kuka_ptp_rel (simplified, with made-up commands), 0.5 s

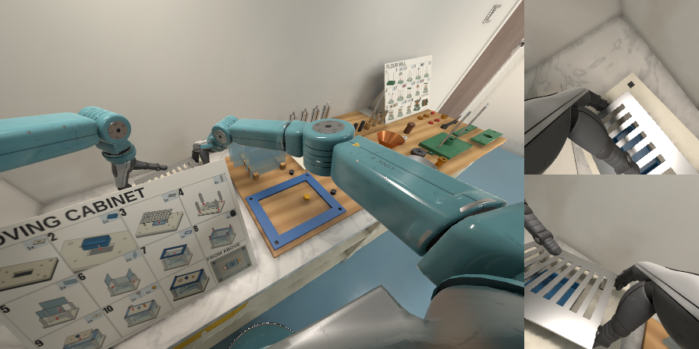R joints 89 8 -95 48 87 -36 33, 680 8 61, -9 36 -93, 97 25 0, 87, tips 11 -3 124, 18 99 125, 4 99 125. L joints 109 17 -119 62 104 -74 153, 634 160 92, 26 -45 -85, 26 -82 52, 96, tips 15 12 123, 21 -102 125, 4 -106 125. Torso joints 270. Base. Head -22 46. Camera 158 -30 506, 65 -26 -72, -37 -93 0

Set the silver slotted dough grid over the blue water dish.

R: PTP_REL {A1 -1.48, A2 -0.83, A3 0.46, A4 -2.02, A5 0.22, A6 0.79, A7 -1.75}
R: GRIP(88.5)
L: PTP_REL {A1 -1.38, A2 -0.21, A3 -0.13, A4 -0.46, A5 -0.70, A6 1.02, A7 0.13}
L: GRIP(85.9)
L: SET_index({index_x 0.3, index_y 2.2, index_z 0.3})
